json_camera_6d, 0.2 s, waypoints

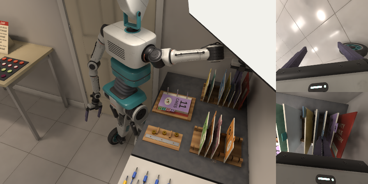R 653 -63 1395, -1 74 67, 94 24 -25, 4. L -426 243 1941, -24 85 46, 69 -19 70, 128. Base. Camera 1860, -2 -75 -67
{"right": {"position": [0.653, -0.063, 1.395], "rotation": [0.349, -0.628, 0.696, 0.937, 0.241, -0.252], "gripper": 0.004}, "left": {"position": [-0.426, 0.243, 1.941], "rotation": [-0.686, -0.486, 0.542, 0.687, -0.186, 0.703], "gripper": 0.128}, "base": [0.000, 0.000, 0.000]}

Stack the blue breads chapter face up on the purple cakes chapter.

{"right": {"position": [0.653, -0.075, 1.384], "rotation": [0.348, -0.628, 0.696, 0.937, 0.243, -0.250], "gripper": 0.000}, "left": {"position": [-0.426, 0.243, 1.941], "rotation": [-0.686, -0.486, 0.542, 0.687, -0.186, 0.703], "gripper": 0.128}, "base": [0.000, 0.000, 0.000]}
